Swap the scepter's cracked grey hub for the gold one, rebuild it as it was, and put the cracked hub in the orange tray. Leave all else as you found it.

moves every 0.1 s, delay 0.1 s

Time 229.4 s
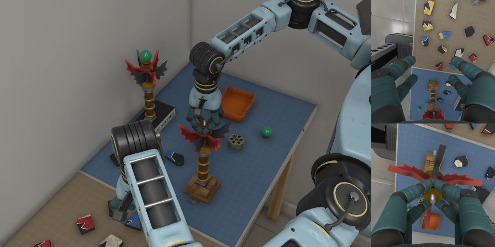C543 R510705465500600500407500537000t519493630i519508630m481510630r481491631e574637506 L475685375500600500407500537056t518536631i519464631m481464631r481536631e508643307

R502499500500579500500
R501499500500580500500
R502499500500580500500
R502499501500580500500e499491496
R502499501501579500500
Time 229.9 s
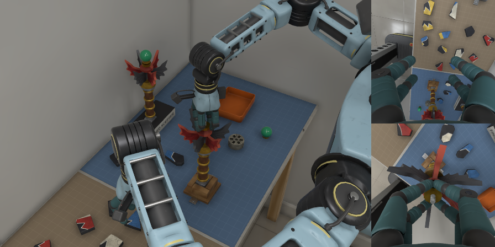C543 R511705465500600500489500599000t519494629i519507630m481509630r481491630e574634505 L475685375500600500407500537056t518536631i519464631m481464631r481536631e508643307

R501499500501579500500
R501499500501580500500
R501499500500580500500
R502499500500580501500e499489495
R502499501500580501500
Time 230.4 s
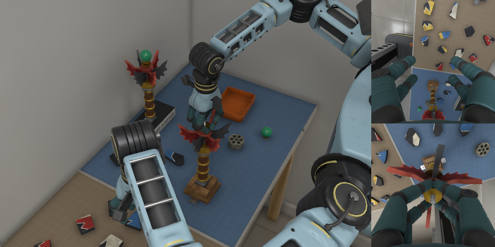C543 R511705465501600500582499557000t519494629i519507630m481509630r481491630e574630503 L475685375500600500407500537056t518536631i519464631m481464631r481536631e508643307

R502499501500580500500
R502499501500579500500
R501499500500579500500e498487491
R501499500500579500500
R502499500500580500500
